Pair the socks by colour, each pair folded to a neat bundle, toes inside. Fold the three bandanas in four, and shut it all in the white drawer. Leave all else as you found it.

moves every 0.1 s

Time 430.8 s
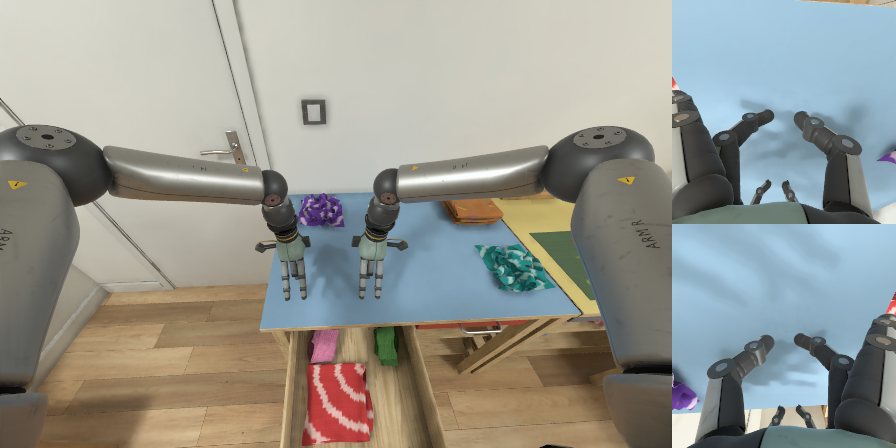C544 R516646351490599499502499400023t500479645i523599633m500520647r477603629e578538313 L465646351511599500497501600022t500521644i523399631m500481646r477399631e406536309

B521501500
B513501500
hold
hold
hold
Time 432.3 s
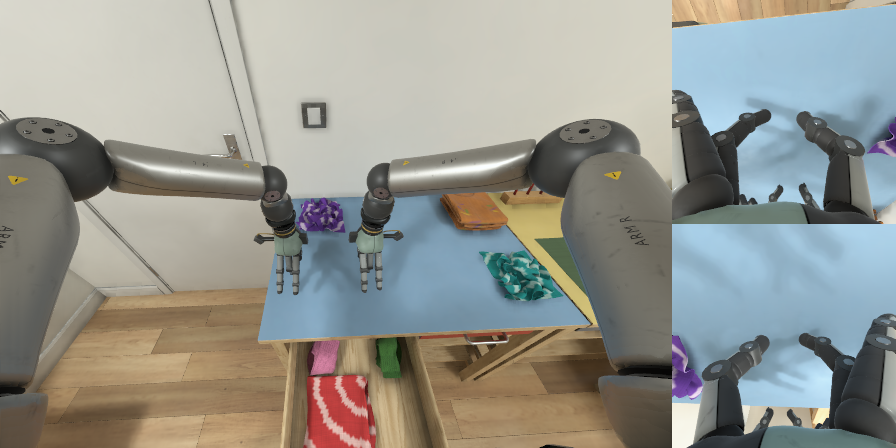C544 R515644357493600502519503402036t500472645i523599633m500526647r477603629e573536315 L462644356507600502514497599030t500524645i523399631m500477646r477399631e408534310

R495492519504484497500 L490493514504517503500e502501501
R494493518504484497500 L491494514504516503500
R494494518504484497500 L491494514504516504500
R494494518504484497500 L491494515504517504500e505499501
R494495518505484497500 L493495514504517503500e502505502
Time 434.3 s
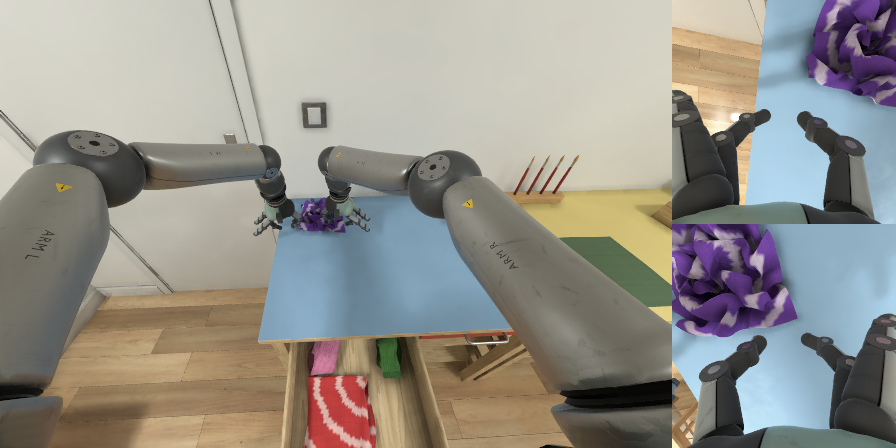C544 R497641398502596526598502482040t500470645i523599633m500528647r477603629e533549317 L448639392499596526599497515030t500525645i523399631m500477646r477399631e415539312

R494501508503492498500 L499498509503509503500e505506502
R498500503502496499500 L500499504502505502500
L501499500
hold
R501499498
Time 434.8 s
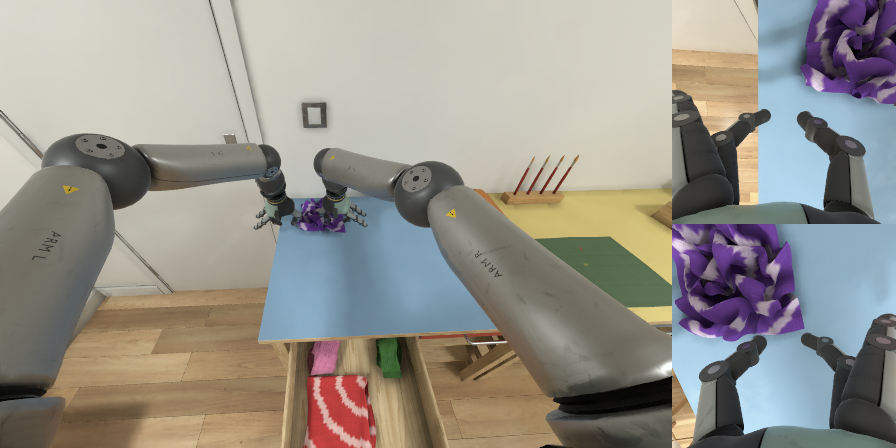C544 R495641401502596529600500492040t500470645i523599633m500528647r477603629e529551316 L448639395499595530600501503030t500525645i523399631m500477646r477399631e416540313

hold
hold
hold
hold
R502499497 L501499498
R503498496
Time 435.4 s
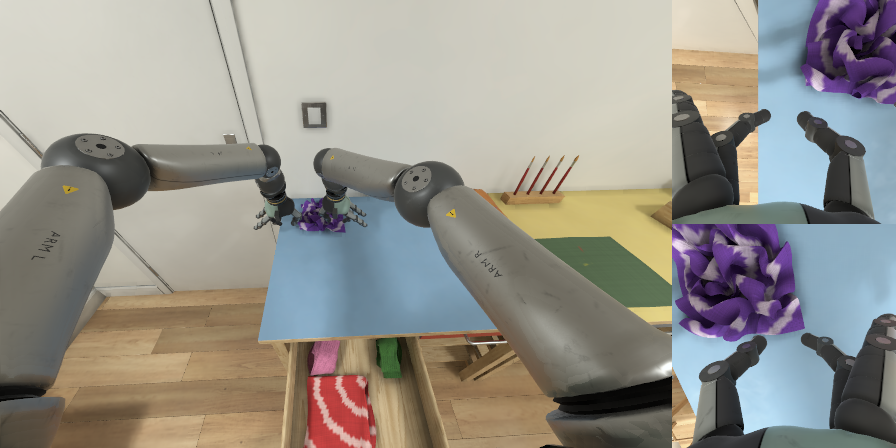C544 R495641401502596529600500492040t500470645i523599633m500528647r477603629e529551316 L448639395499595530600500503030t500525645i523399631m500477646r477399631e415540313

hold
hold
hold
R500503498
R500506499500499500500
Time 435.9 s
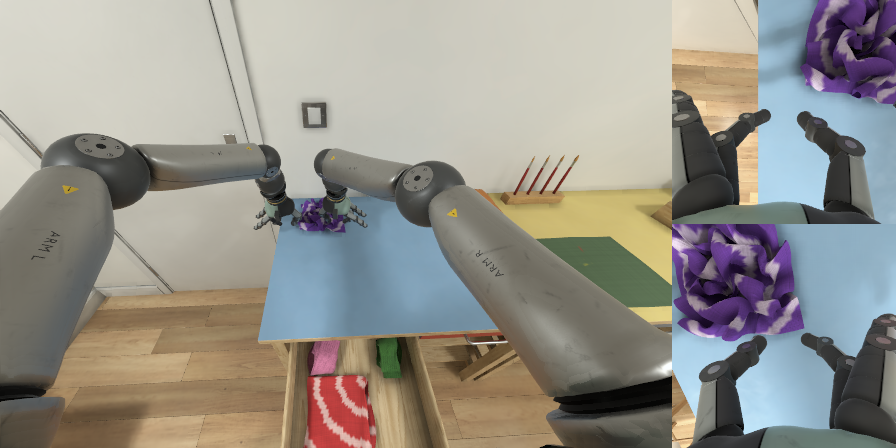C544 R495642401502596529600500493040t500470645i523599633m500528647r477602629e529551316 L448639395499595530600500503030t500525645i523399631m500477646r477399631e415540313

R500510500
R499512501501499500500
R497513501
R499513501501499500500
R499513501
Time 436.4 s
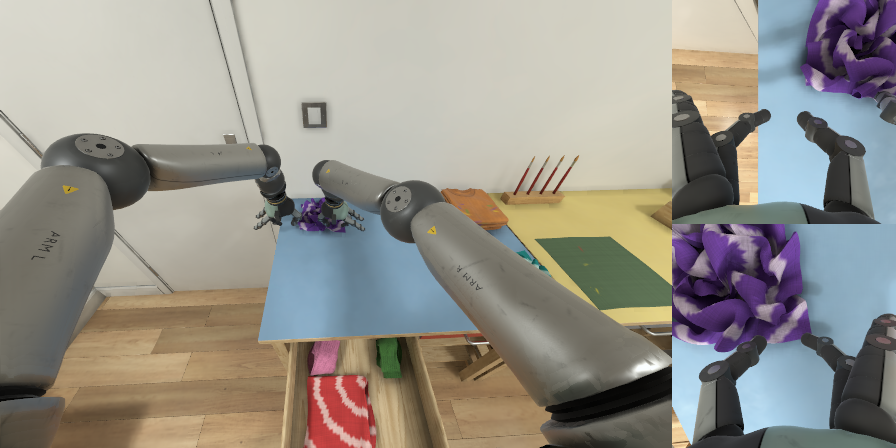C544 R494649403502595530600500495040t500470645i523599633m500528647r477603629e524559314 L448639395499595530600500503030t500525645i523399631m500477646r477399631e416540313

R500514501500499501500
R499511500
R500506499501499500500
R501502498
hold
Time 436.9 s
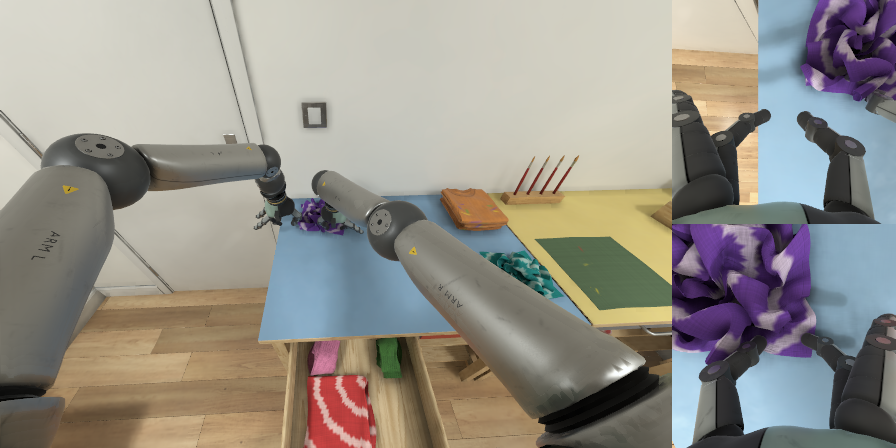C544 R493654404501595530600500496040t500470645i523599633m500528647r477603629e519566312 L448639395499595530600500503030t500525645i523399631m500477646r477399631e415540313

hold
hold
hold
R502498496
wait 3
R502499496
R502500496
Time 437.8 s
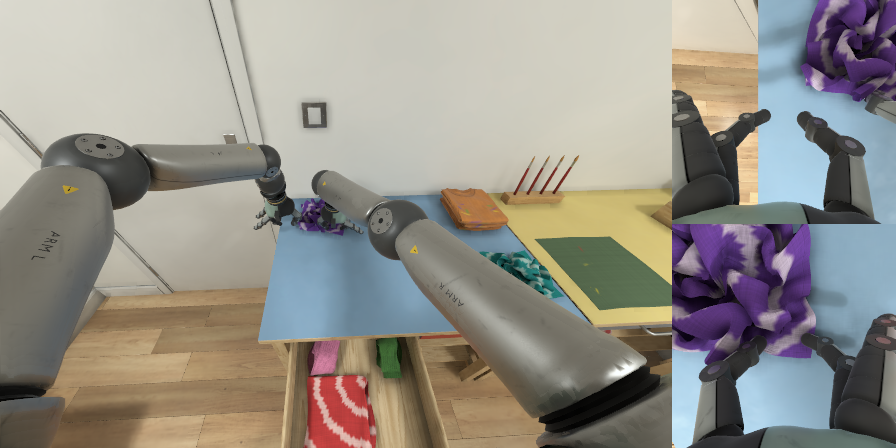C544 R493654404501595531600500496040t500470645i523599633m500528647r477603629e520566312 L448639395499595530600500503030t500525645i523399631m500477646r477399631e415540313

R502501496
R502502496
R502503497
hold
R502503496
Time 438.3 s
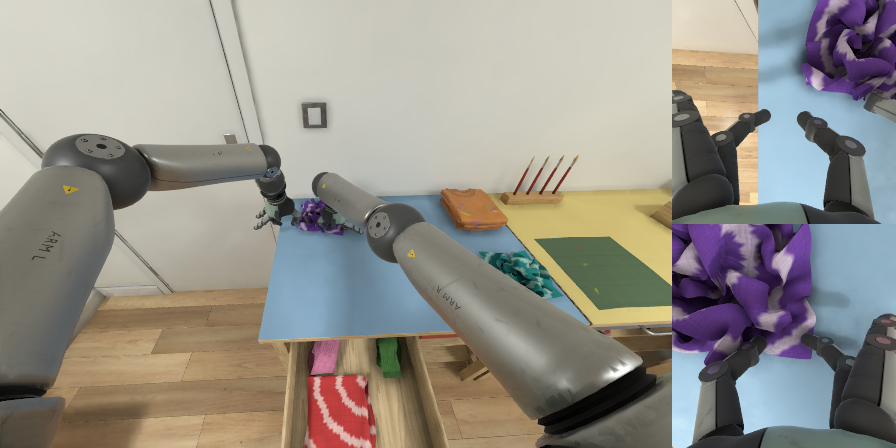C544 R493655405501595531600500496040t500471645i523599633m500528646r477603629e519568312 L448639396499595530600500503030t500525645i523399631m500477646r477399631e416540313

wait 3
R502502496t500503500m500497500
Rt500505500m500496500
L501499499
Rt500505500m500496500
Rt500505500m500496500
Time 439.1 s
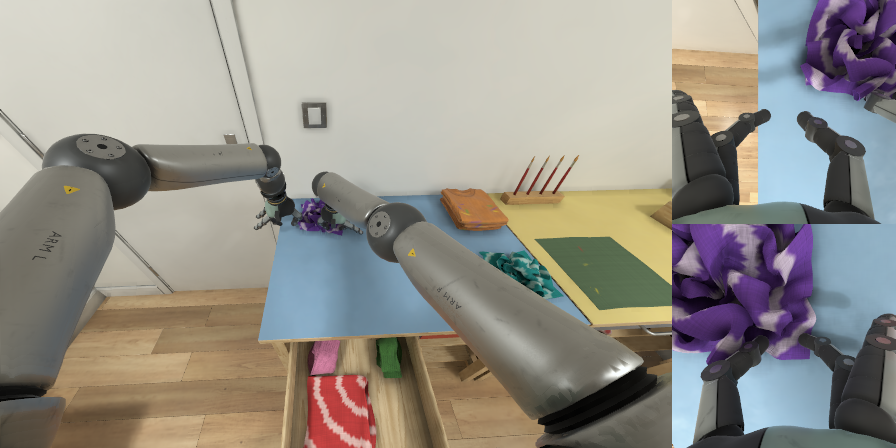C544 R493655405500595531600501496033t500473645i523599633m500524646r477603629e519567312 L448639395499595530600500503030t500525645i523399631m500477646r477399631e416540313

Rm500496500
Rt500505500m500496500
Rm500496500
Rt500505500m500496500
Rm500496500
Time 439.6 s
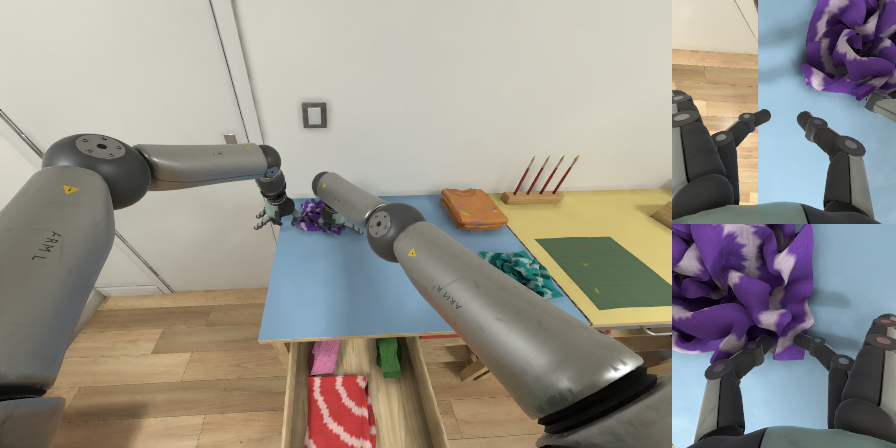C544 R492655405500595531600501496023t500478645i523599633m500519646r477603629e519567312 L448639395499595530600500503030t500525645i523399631m500477646r477399631e416540313

Rt500504500m500496500
Rt500504500m500496500
Rt500504500m500496500
Rt500504500m500496500
Rt500504500m500496500
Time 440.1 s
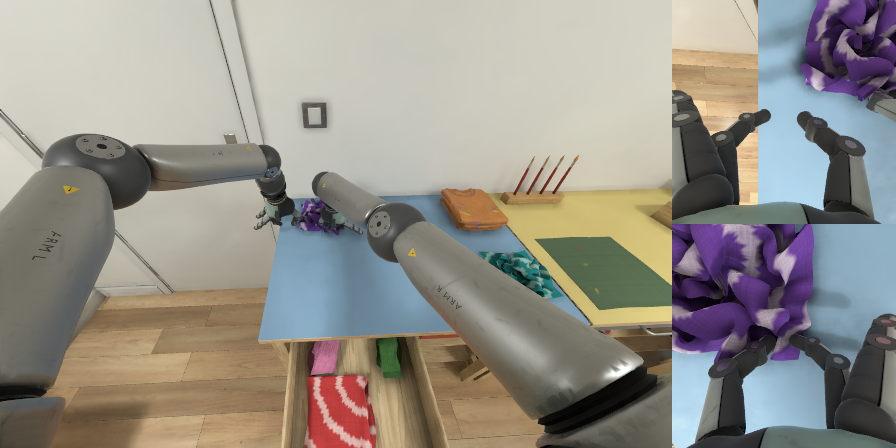C544 R492655405500595531600501496014t500482645i523599633m500513646r477603629e519567312 L448639395499595530600500503030t500525645i523399631m500477646r477399631e416540313

Rt500504500m500496500
Rt500504500m500496500
Rt500504500m500496500
Rt500504500m500496500
Rt500504500m500496500
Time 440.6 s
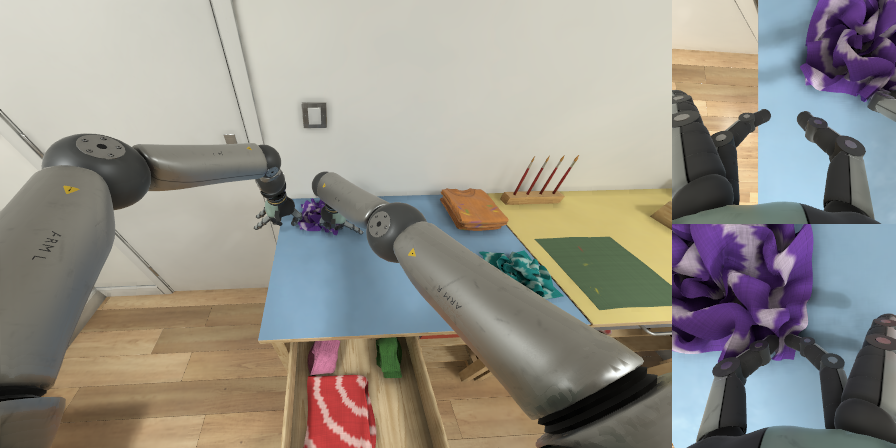C544 R492655405500595531600501496004t500486645i523599633m500508646r477603629e519567312 L448639395499595530600500503030t500525645i523399631m500477646r477399631e416540313

Rt500504500m500496500
Rt500504500m500495500
Rt500499500m500495500
R503502495t500501500m500496499
Rt500513495i500502498m500481490r500497503
Rt500524488i500499500m500467477r500495504
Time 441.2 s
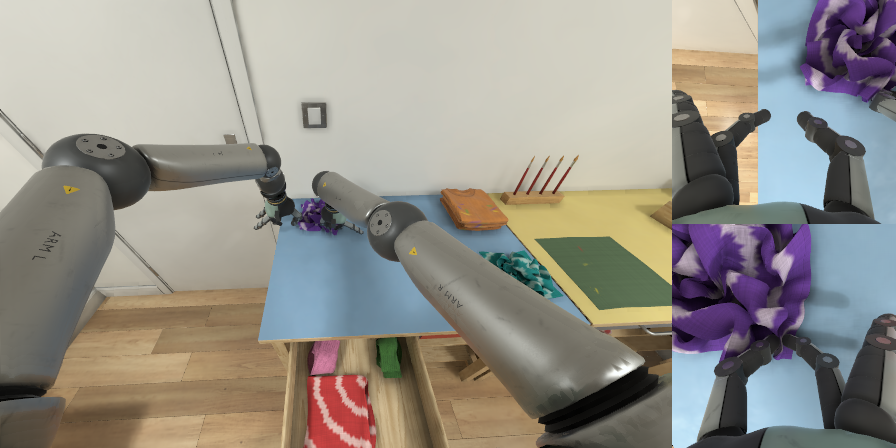C544 R493654405501595531600501496000t500486645i523598633m500504647r477602629e520567312 L448639395499595530600500503030t500525645i523399631m500477646r477399631e416540313

Rt500532481i500497503m500457464r500494505
Ri500496503r500494505
Ri500496503m500458465r500494505
Ri500496503r500493505
Ri500495503r500493504
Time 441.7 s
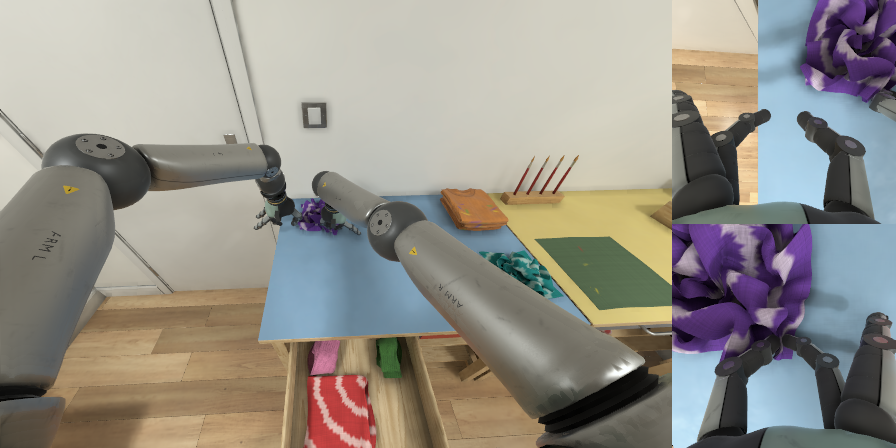C544 R493654405501595531600500496000t500487645i523592638m500504646r477593637e520567312 L448639395499595530600500503030t500525645i523399631m500477646r477399631e416540313

Ri500497502r500493504
Rr500493504
R502503496i500497502r500493504
Ri500497502r500493504
Ri500498501r500494503
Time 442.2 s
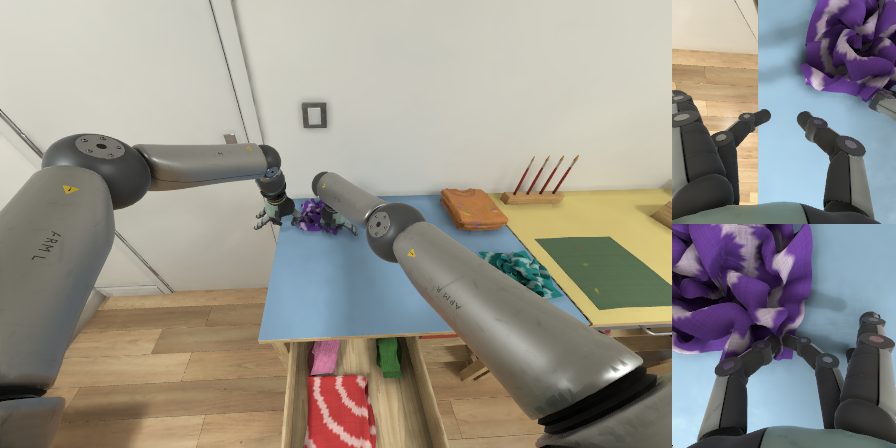C544 R493654405501595531600500496000t500487645i523587641m500504646r477583643e519567312 L448639396499595530600500503030t500525645i523399631m500477646r477399631e416540313

R502502496r500495502
hold
Ri500498501
Ri500497501
hold
Ri500497501
Ri500496502
Ri500495502
hold
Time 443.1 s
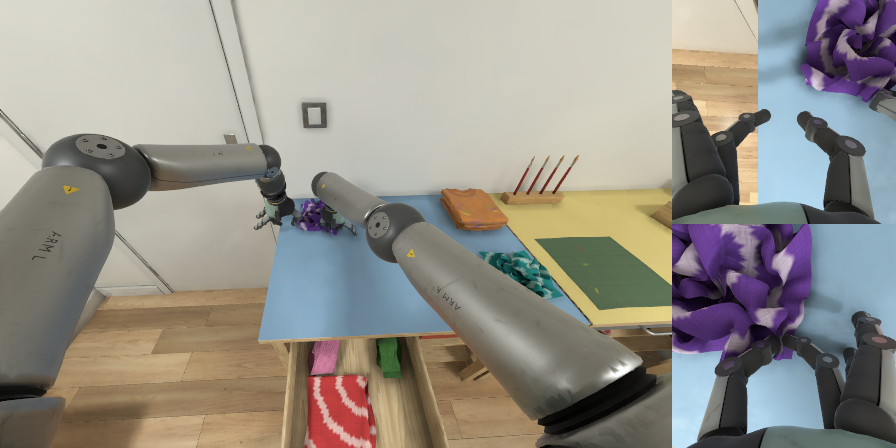C544 R493654405501595531600500496000t500487645i523580644m500504646r477580644e519567312 L448639395499595530600500503030t500525645i523399631m500477646r477399631e416540313

hold
R504497496
R506494494
R508491493r500498501
R510489492500499500500t500527485i500499501m500463473r500498501
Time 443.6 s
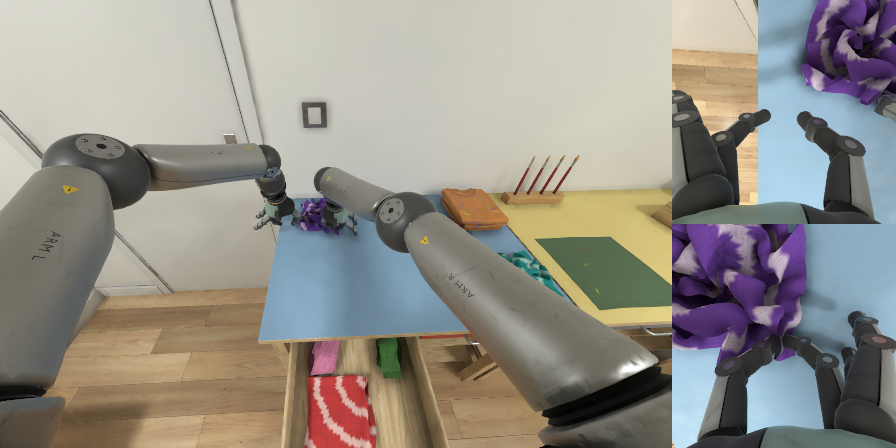C544 R494653403501595531600500496000t500487645i523577645m500504646r477578645e524562314 L448639395499596530600500503030t500525645i523399631m500477646r477399631e416540313

R512491491t500521490i500496502m500470481r500495502
R513494491499498500500t500516493m500478487
R515496490499497500500i500499500r500499501
R516497490i500501499
R518498489499498501500i500502499r500502499e527495505
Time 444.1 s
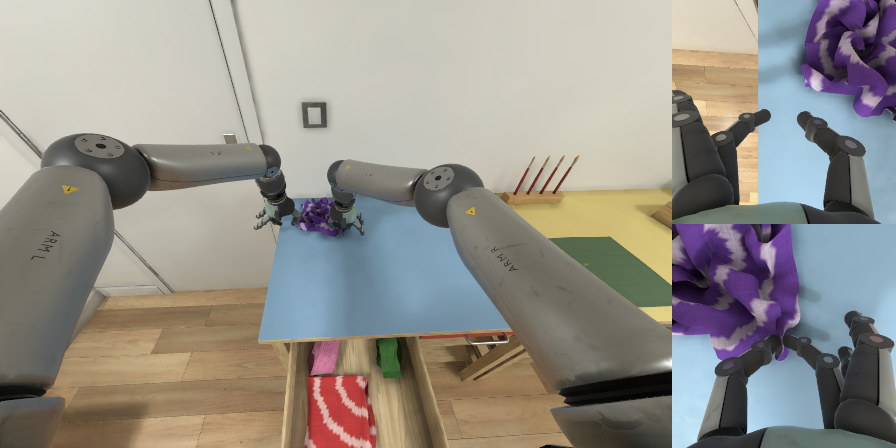C544 R501650399500595530600500500000t500487645i523575646m500505647r477576646e539553318 L448639395499595530600500503030t500525645i523399631m500477646r477399631e415540313

R518498488499497501500i500502499e527496503
R516498490r500502499e521496502
R512499493499499500500e511498501
R507500495i500501500e503503500
hold
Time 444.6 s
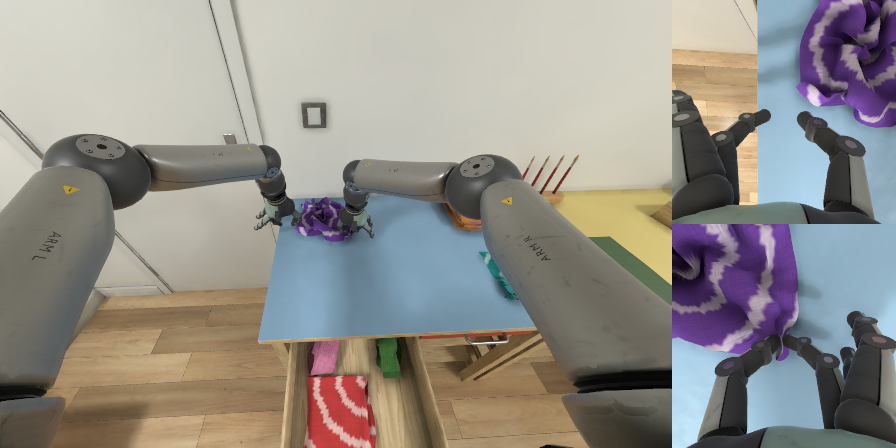C544 R508650395499596529600500503000t500487645i523577645m500505647r477578645e550550319 L448639395499595530600501503030t500525645i523399631m500477646r477399631e415540313

hold
hold
R501499498
R501499498501500500500
hold
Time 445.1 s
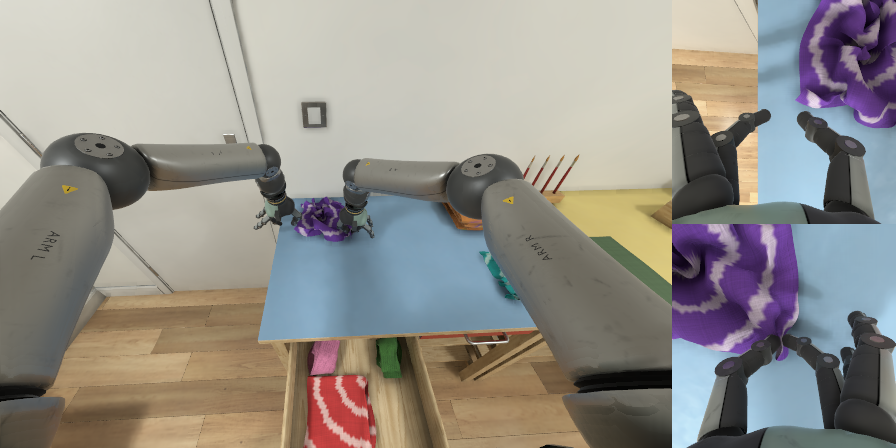C544 R508649395499596529600500503000t500487645i523577645m500505647r477578645e551550319 L448639395499595530600500503030t500525645i523399631m500477646r477399631e415540313

hold
L501499499500496499500t500504500m500496500
L503499499500492499500t500505500m500495500
L504500499500488499500
L505500500500485499500
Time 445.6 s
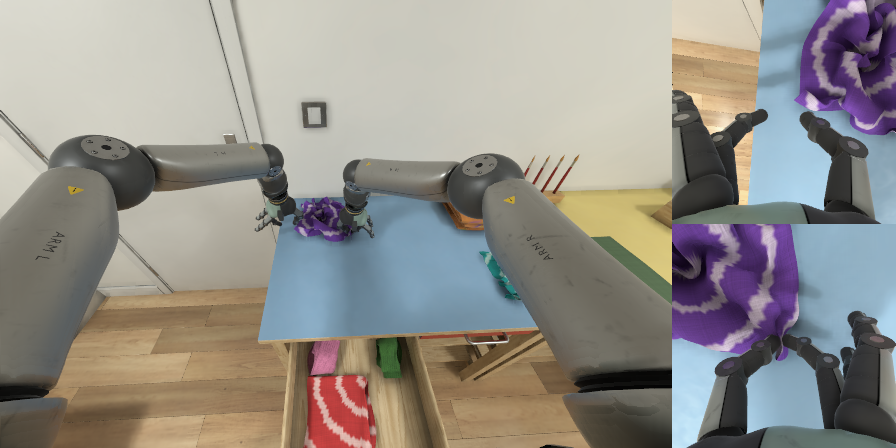C544 R508649395499596529600500503000t500487645i523577645m500504647r477578645e551550319 L449639395497596529599499514038t500529645i523399631m500473646r477399631e417541313

L507500501501483499500
L507500501501483499500
L507501501500483499500
L507502501500482499500
L508503502500482499500
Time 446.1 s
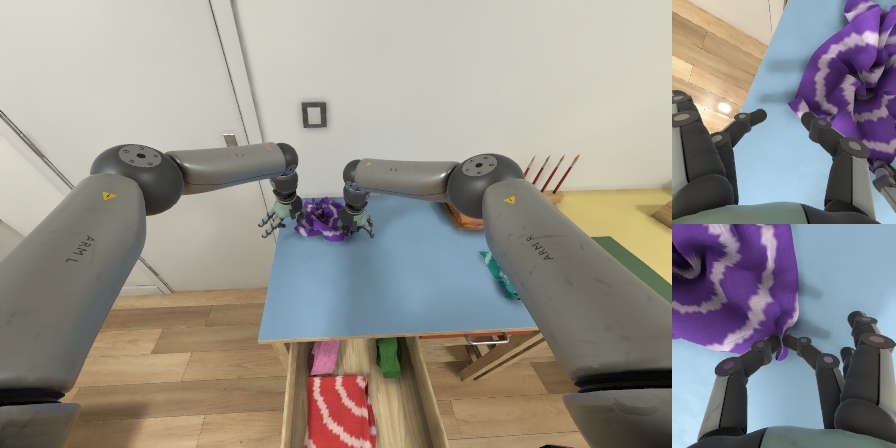C544 R508649395499596529600500503000t500487645i523577645m500505647r477578645e551550319 L452640397490596528589496546040t500530645i523399631m500472646r477399631e425545315

L508504503500483499500
L508504503501483499500
L508506503501483499500
L507510504500486500500
L507516504500490500500
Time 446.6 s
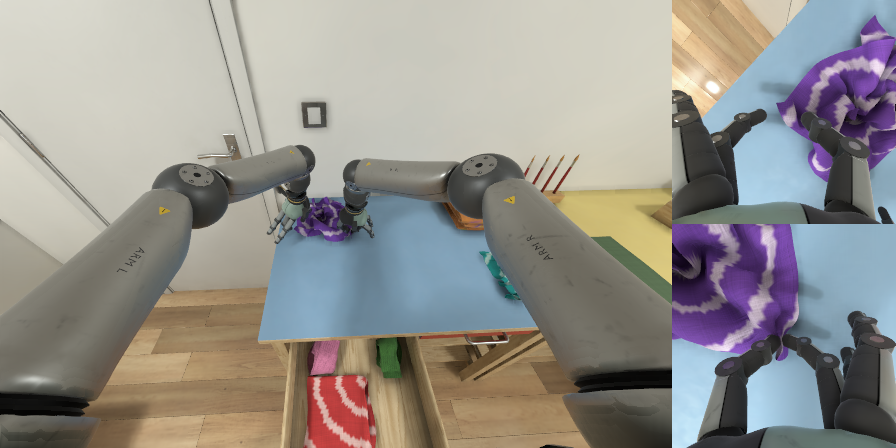C544 R508649395499596529600500503000t500487645i523577645m500505647r477578645e551550319 L456644400483596524570495571040t500530645i523399631m500472646r477399631e441554316

L507521503500495500500
L504522502e539535490
L503512500501500500500
hold
L498499497
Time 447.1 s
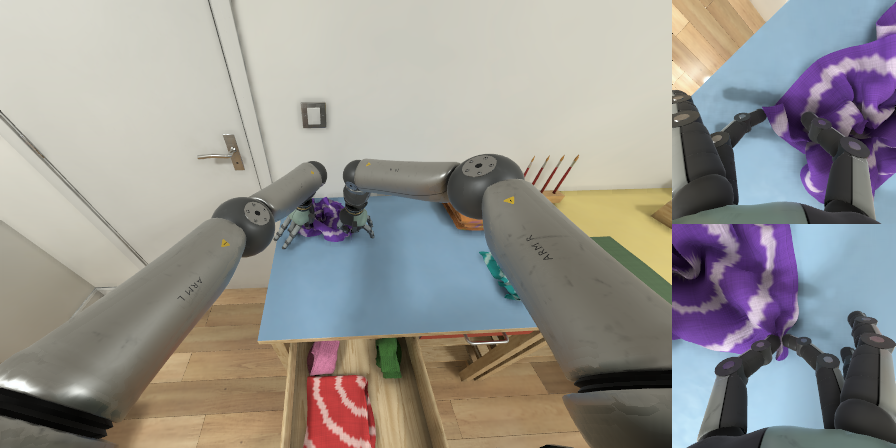C544 R508650395499596529600500503000t500487645i523577645m500505647r477578645e551550319 L459652402483596523567494574040t500530645i523399631m500472646r477399631e455566313

hold
hold
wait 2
Lt500497500i500498498m500503500r500498498
Lt500496500m500505500
Lt500496500
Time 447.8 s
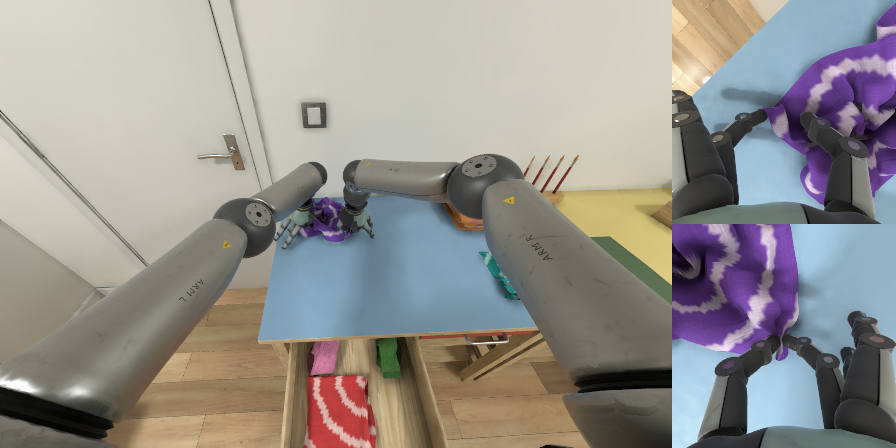C544 R508650395499596529600500503000t500487645i523577645m500505647r477578645e551550319 L459652402483596523567494574036t500528645i523400631m500474646r477399631e456566313

Lt500496500m500505500r500498498
Lt500496500m500505500
Lt500496500m500505500
Lt500496500m500505500
Lt500496500m500505500
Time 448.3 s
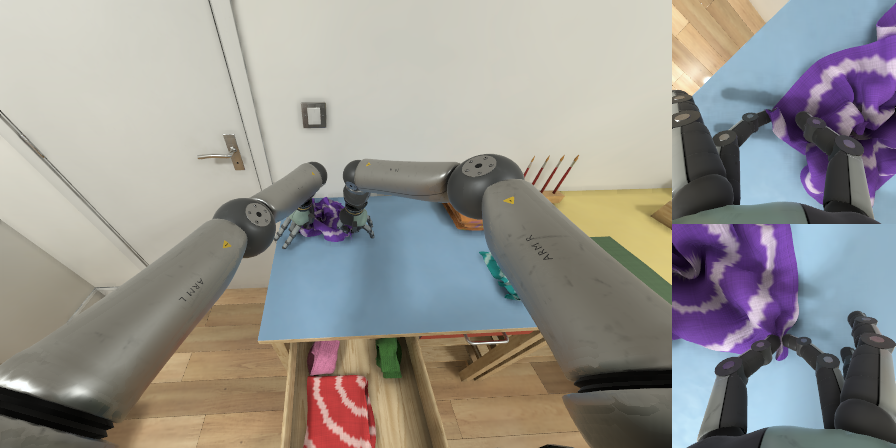C544 R508650395499596529600500503000t500487645i523577645m500505647r477578645e551550319 L459652402483596523567494574023t500522644i523400632m500481646r477400631e456566313

Lt500496500m500505500
Lt500496500m500505500
Lt500496500m500505500
Lt500496500m500505500
Lt500496500m500505500
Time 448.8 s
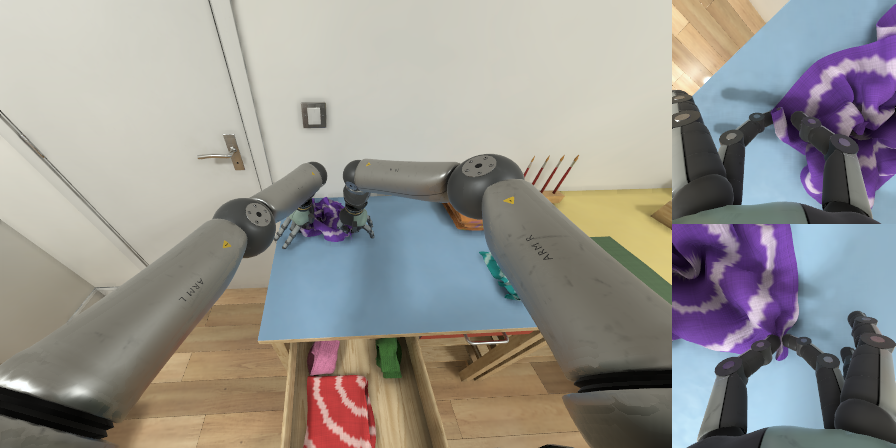C544 R508650395499596529600500503000t500487645i523577645m500505647r477578645e551550319 L459652402483596523567494574011t500517644i523400632m500488647r477400631e456566313

Lt500496500m500505500
Lt500496500m500505500
Lt500496501m500505500
Lt500496501m500505500
Lt500496500m500506500
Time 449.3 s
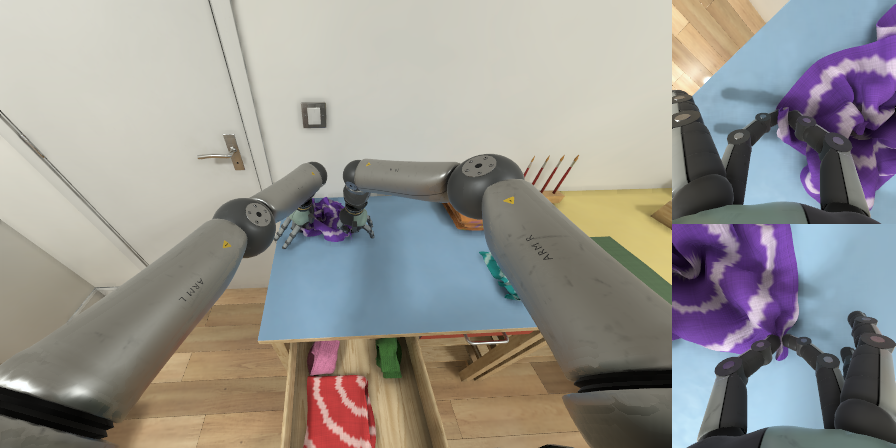C544 R508650395499596529600500503000t500487645i523577645m500505647r477578645e551550319 L459652402483596523567494574001t500512646i523400632m500494648r477400631e456566313

Lt500494499
Lt500493499
Lt500491496i500498498m500514493r500498498
Lt500479489i500501500m500532480r500501501
Lt500469481i500503503m500545465r500504503
Lt500467479i500505504m500547461r500506505
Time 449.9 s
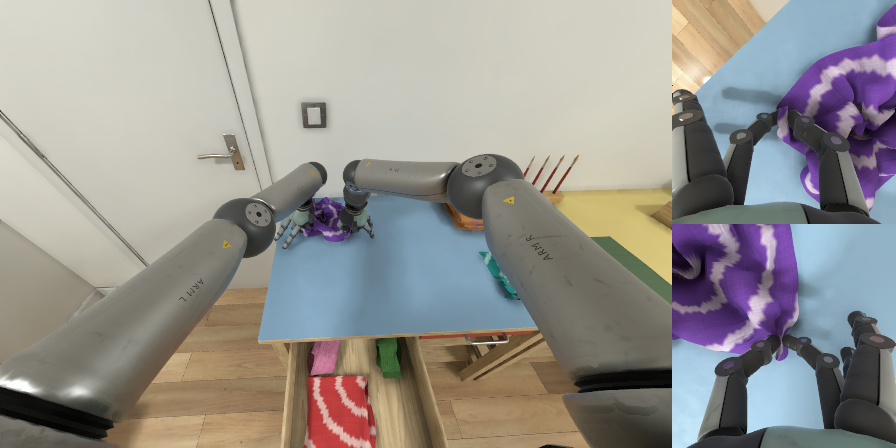C544 R508650395499596529600500503000t500487645i523577645m500505647r477578645e551550319 L459652402483596523567494574000t500511646i523403634m500495648r477402633e456566313

Li500505504r500507505
Li500505504r500507505
Li500504503r500506504
Li500503502r500506504
Lr500505503
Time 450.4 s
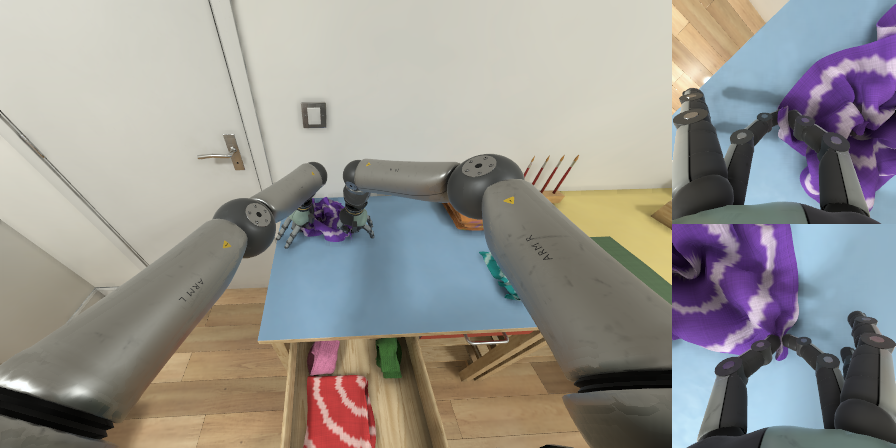C544 R508650395499596529600500503000t500487645i523577645m500505647r477578645e551550319 L459652402483596523567494574000t500511646i523409639m500495648r477410639e456566313

Lr500504502
Li500502501
Lr500503502
Li500503502r500504502
Li500503502
Lr500501500
Li500501500r500502500
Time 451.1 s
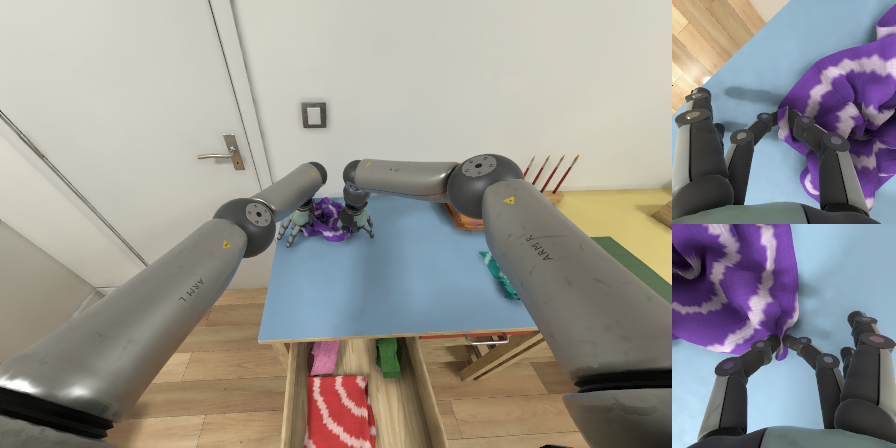C544 R508650395499596529600500503000t500487645i523577645m500505647r477578645e551550319 L459652402483596523567494574000t500511646i523415642m500495648r477419644e456566313

Lr500502501
Li500501500r500503501
Li500503501
Li500504502
Li500504502
Li500504502
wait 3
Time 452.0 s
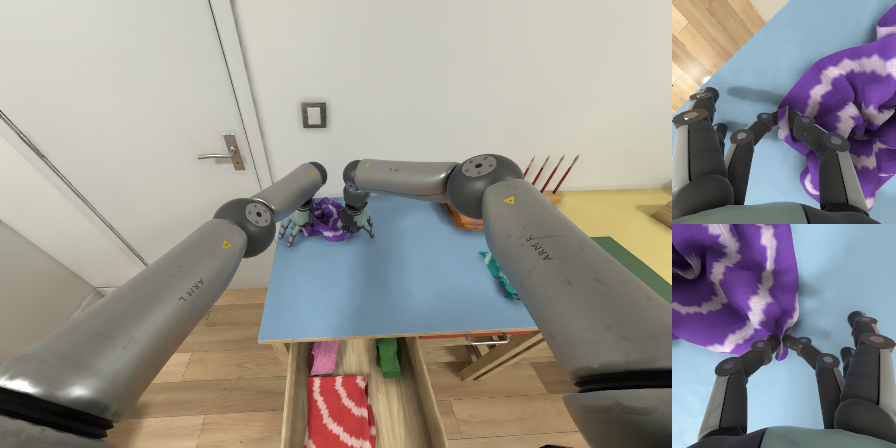C544 R508650395499596529600500503000t500487645i523577645m500505647r477578645e551550319 L459652402483596523567494574000t500511646i523421645m500495648r477422645e456566313

R500494497 L499492493i500501500
R500488496 L499485489
R500481493500501500500 L498476486500500499500
R500477489500503500500 L498473483499500497500
R501475486499505500500 L499471483499499495500
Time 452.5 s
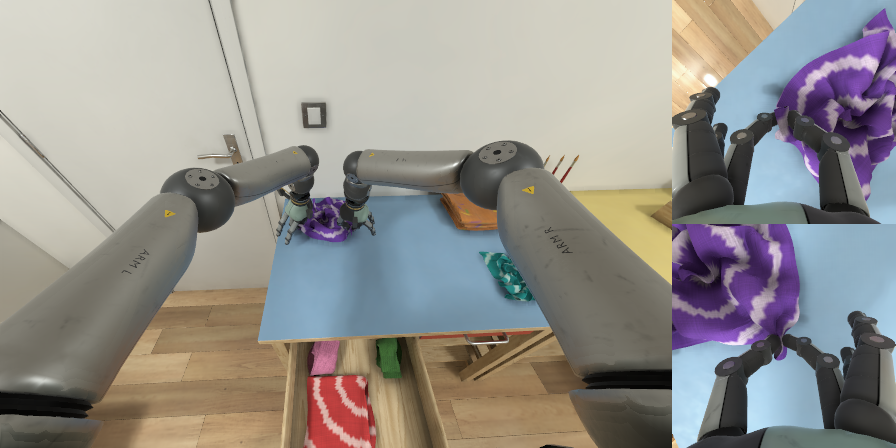C544 R508641392500596529600500499000t500487645i523577645m500505647r477578645e554545319 L459642397485596523566493575000t500511646i523422645m500495648r477422645e441554316

R502474483499506500500 L500472484499499494500
R502474481499506499500 L499476483498500494500
R503474479499506499500 L501478483497500493500
R503474477500506500500 L499475485498499493500e479481496
R504474476500506500500t500519491m500473483 L500476484498499494500e481478494
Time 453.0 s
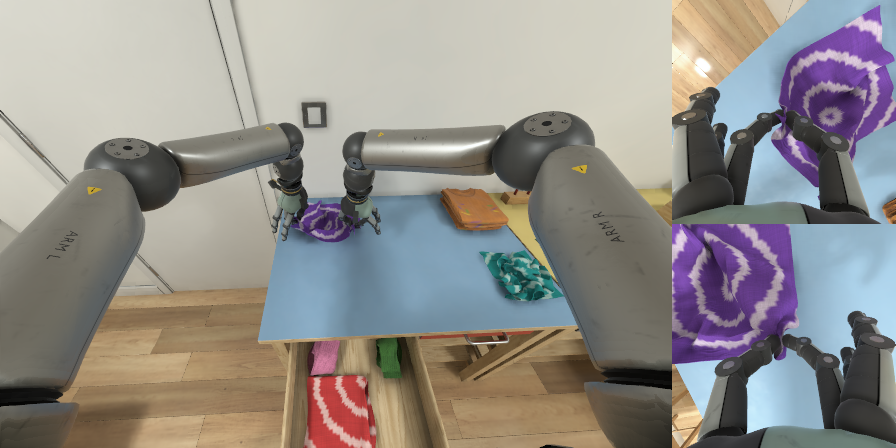C544 R510627381503596528599500488000t500487645i523577645m500504647r477578645e561535316 L459629389495598520564488576000t500509645i523422645m500495648r477422645e424542315

R504474475499506500500t500518491i500499500m500474484r500499500 L500475483498499494500e482481494
R503475476499506500500t500519491m500473483 L500476484497499494500e484483493
R501475477499506500500t500522489i500501500m500469480e502478493 L499477484497500495500e487483493
R501475478499505500500t500525487i500501500m500466476r500501500e499475491 L499477484498500497500e488485493
R501475477498504500500t500524488m500467477e498474490 L499477483e492483493
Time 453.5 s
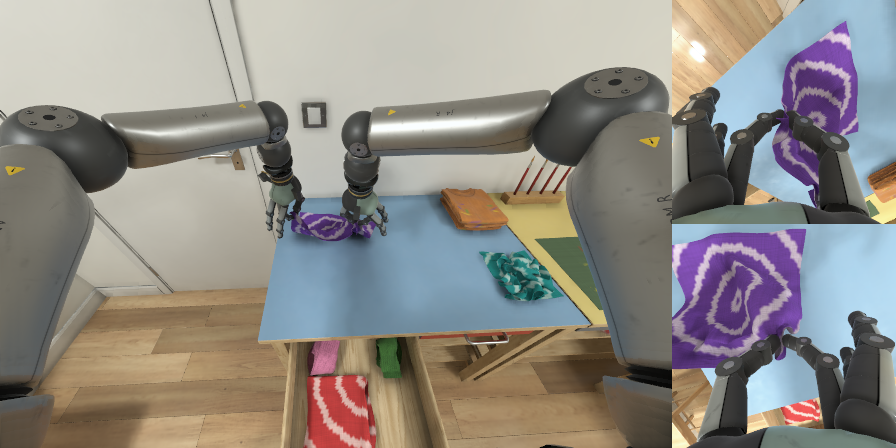C544 R511614369506596527597500477000t500487645i523578645m500504647r477577645e566523312 L459616381503599516562485577000t500509645i523422645m500495648r477422645e414531310

R500475477498504500500t500518491i500497501m500474484r500498501e499476490 L500476483499500499500e495480492
R500475477498504500500t500517492i500498500m500475485r500498501e499478490 L500475484e496482493
R500476477498504500500t500516493i500499500m500477487r500499500e499477488 L499476484498500500500e497482492
R499476477498504500500i500501499r500501500e499479488 L499476484e498479490
R499477477499503500500e499479487 L499476483e497482490
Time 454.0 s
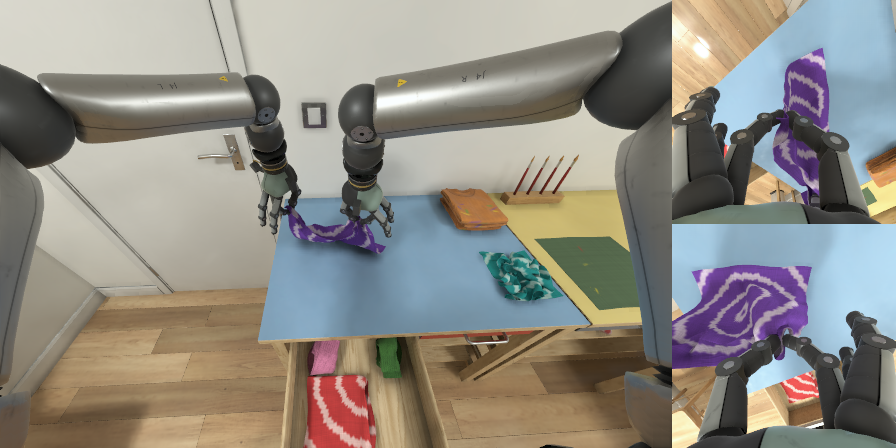C544 R510601357507597523595500470000t500487645i523576645m500505647r477577645e566510305 L459603373504599515562486578000t500509645i523422645m500495648r477422645e410520305

R499476476499503500500i500502500e499477484 L499476483499500500500e497482489
R498476476498504501500e499479485 L499476482e498480488
R498478476498504501500e498479484 L499477482499500500500e497483489
R499479476498504500500e498480484 L498479482498500500500e496487491
R498479475498503500500 L498480482e496486489
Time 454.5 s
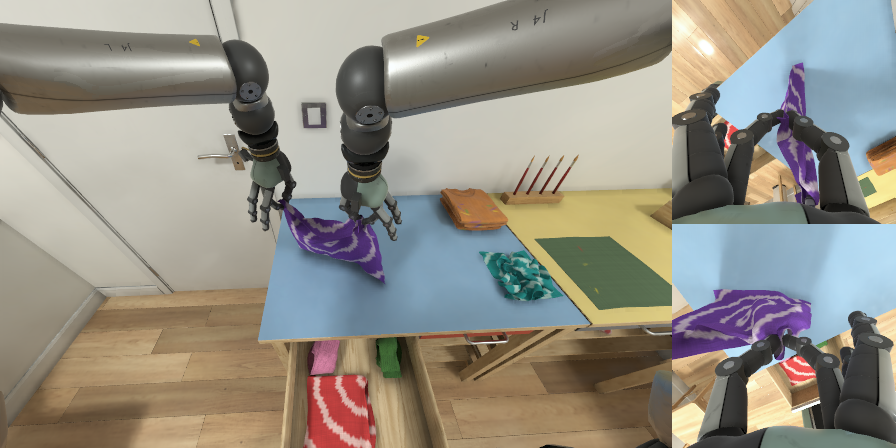C544 R509588344508598520593500464000t500487645i523578645m500505647r477577646e567497296 L458591363505599513562487578000t500509645i523422645m500495648r477422645e407510298

R498481475499503500500 L499481481499500499500e497483487
R499481474499504500500e500484483 L499481480e496485487
R499482473499504500500e500483481 L499482479499500500500e495489489
R498483471499503501500e502487485 L499483477e496487488
R498484471498502501500e505491488 L499484477499500500500e497485485
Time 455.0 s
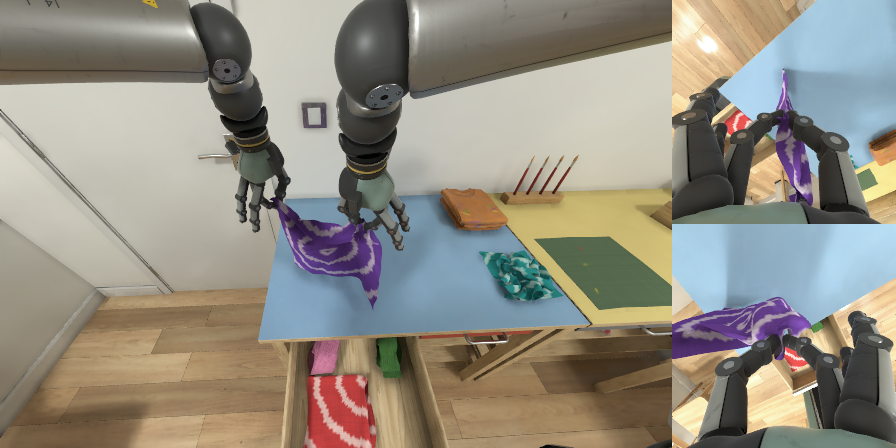C544 R508579329508598518591500458000t500487645i523578645m500505647r477577646e568489287 L458581352505599512561488578000t500509645i523422645m500495648r477422645e403501290

R498485471498502500500 L499485476e495487485
R498486471499503500500 L498486476499500500500
R498487471499503501500 L498487476499500500500
R498488471498503501500 L498488476e495490486
R499491476 L500490479499500500500e499487484
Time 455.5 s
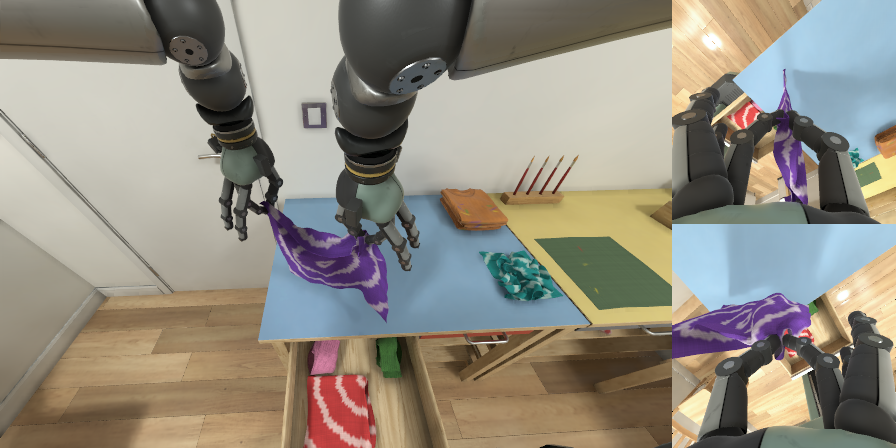C544 R507572314508598516589500454000t500487645i523578645m500505647r477577646e572485281 L457574340505599510561488578000t500509645i523422645m500495648r477422645e398495282

R499493482499502500500 L500493484
R500496490 L500497491
hold
R500500500
hold
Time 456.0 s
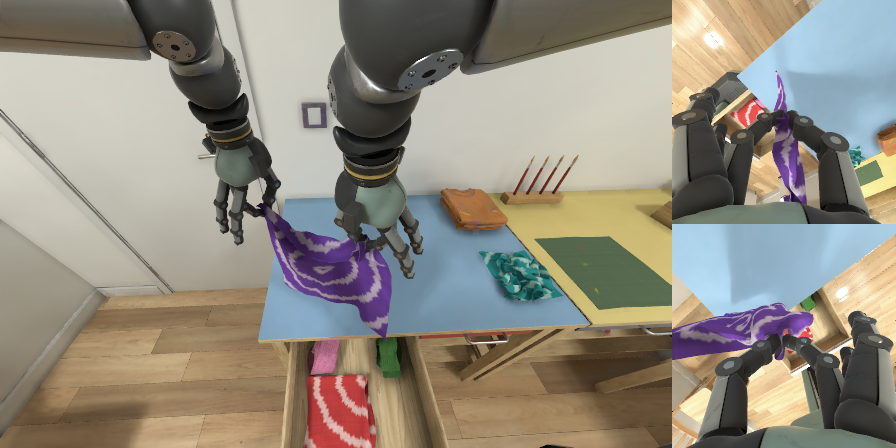C544 R506570311508599515588500452000t500487645i523578645m500505647r477577646e572484279 L457573337505599510561489578000t500509645i523422645m500495648r477422645e397493278

hold
hold
hold
hold
hold
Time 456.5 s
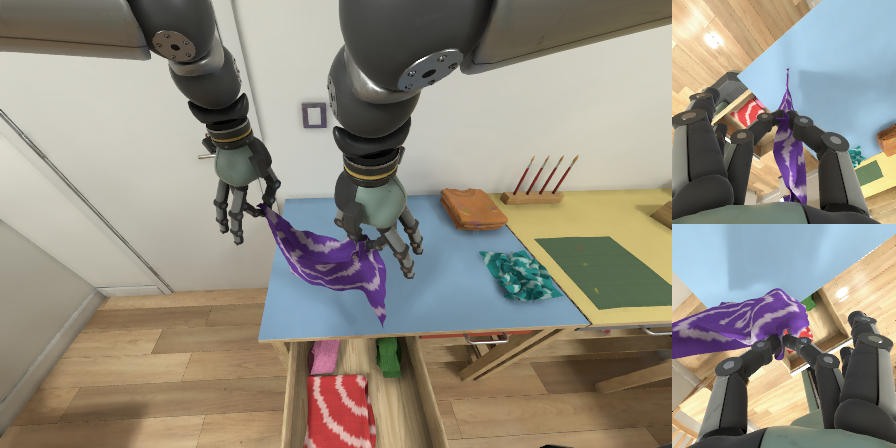C544 R506570311508599515588500452000t500487645i523578645m500505647r477577646e572484279 L457573337505599510561489578000t500509645i523422645m500495648r477422645e397493278

hold
hold
R499500500
R499500501
hold
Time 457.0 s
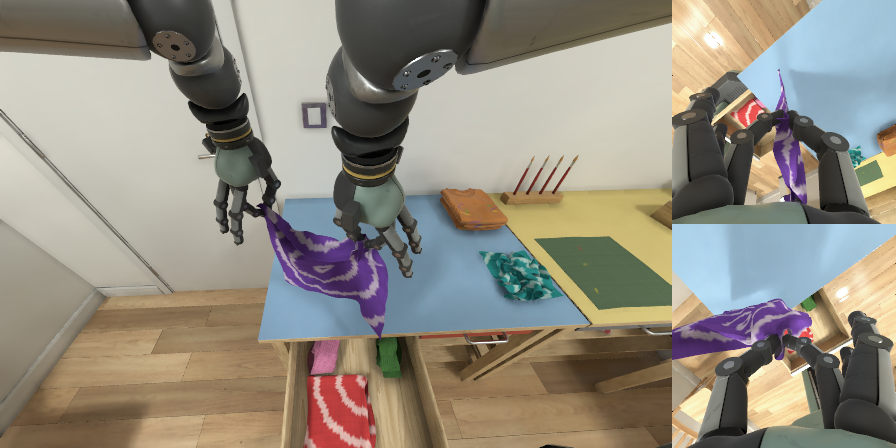C544 R506571311508599515588500452000t500487645i523578645m500505647r477577646e571484280 L457573337505599510561489578000t500509645i523422645m500495648r477422645e397493278

hold
hold
hold
hold
hold
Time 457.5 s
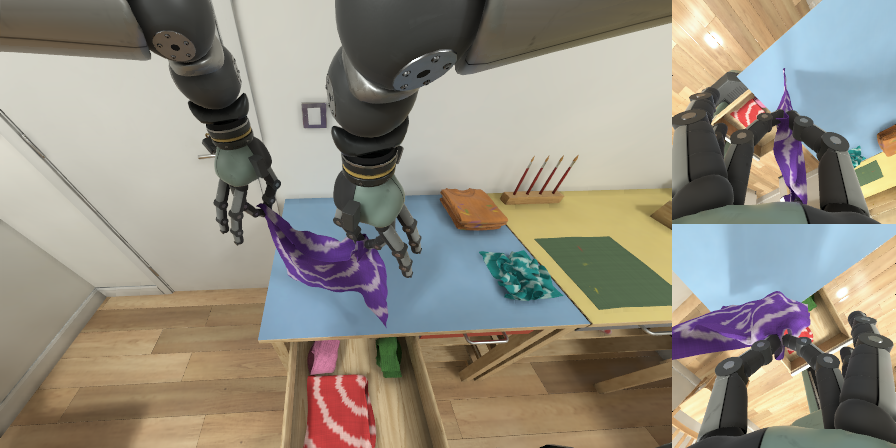C544 R506571311508599515588500452000t500487645i523578645m500505647r477577646e571484280 L457573337505599510561489578000t500509645i523422645m500495648r477422645e397493278

hold
hold
hold
hold
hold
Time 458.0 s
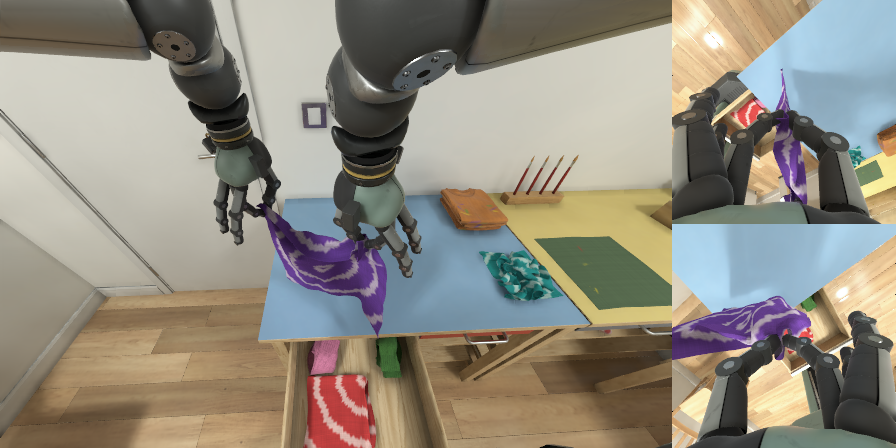C544 R506571311508599515588500452000t500487645i523578645m500505647r477577646e571484280 L457573337505599510561489578000t500509645i523422645m500495648r477422645e397493278

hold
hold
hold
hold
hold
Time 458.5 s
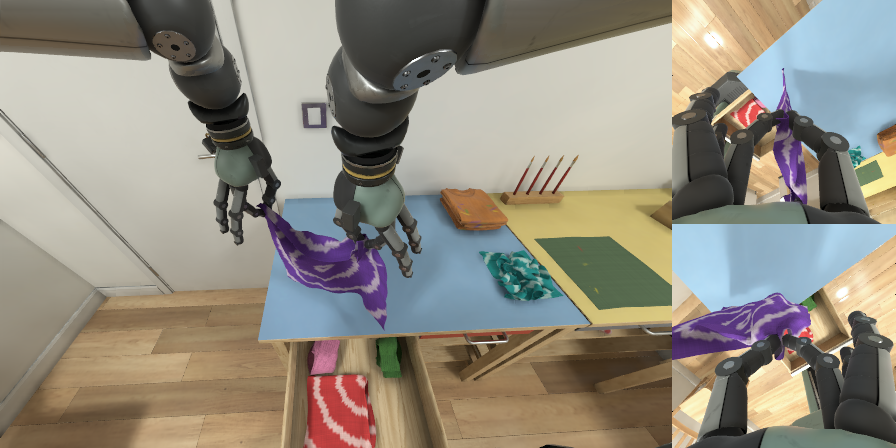C544 R506571311508599515588500452000t500487645i523578645m500505647r477577646e571484280 L457573337505599510561489578000t500509645i523422645m500495648r477422645e397493278

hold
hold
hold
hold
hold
